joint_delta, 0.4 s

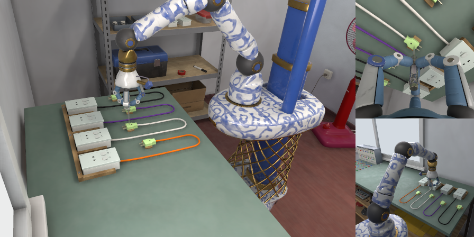R joints 0 33 2 85 -1 61 -4, 580 6 101, 2 -1 -100, 99 10 2, 9, tips 0 -13 132, 9 5 130, -11 9 132. Torso joints 429. Base. Camera 831 964 686, -36 -76 -54, -92 40 5

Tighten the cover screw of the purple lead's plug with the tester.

R508501504497509504492491t500515489i481492483m521487480 B500500500
